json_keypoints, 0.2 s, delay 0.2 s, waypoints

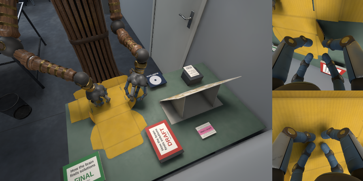R 581 -57 19, -1 24 -97, 69 70 17, 27, tips 0 -21 172, 26 0 177, 0 26 177, -21 -1 173. L 695 141 98, 35 -35 -87, -63 60 -49, 43, tips 0 31 178, 32 0 179, 0 -32 179, -32 0 179. Base. Camera 1152 -17 849, -55 21 -81, 38 92 -2
{"right": {"points": [582.4, -86.1, 135.0, 564.9, -73.7, 14.6, 597.6, -40.6, 22.6], "thumb": [0.0, -20.8, 172.4], "index": [26.0, 0.0, 177.0], "middle": [-0.2, 26.0, 176.8], "ring": [-20.6, -1.5, 173.3]}, "left": {"points": [653.4, 182.9, 202.8, 675.5, 159.9, 82.9, 715.2, 122.2, 114.0], "thumb": [0.0, 30.7, 178.0], "index": [31.8, 0.0, 179.1], "middle": [0.0, -31.9, 179.2], "ring": [-32.3, 0.0, 178.9]}, "base": [0.0, 0.0, 0.000]}

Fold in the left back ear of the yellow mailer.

{"right": {"points": [581.1, -85.8, 125.0, 561.0, -74.4, 4.0, 599.4, -35.5, 14.1], "thumb": [0.0, -29.6, 177.9], "index": [26.2, 0.0, 176.3], "middle": [-0.2, 26.3, 176.0], "ring": [-26.7, 0.4, 177.0]}, "left": {"points": [655.5, 141.9, 206.2, 677.3, 104.7, 89.9, 717.5, 71.4, 125.1], "thumb": [0.0, 30.5, 178.8], "index": [32.2, 0.0, 179.1], "middle": [0.0, -32.0, 179.1], "ring": [-32.0, 0.1, 178.7]}, "base": [-0.3, -0.2, -0.001]}
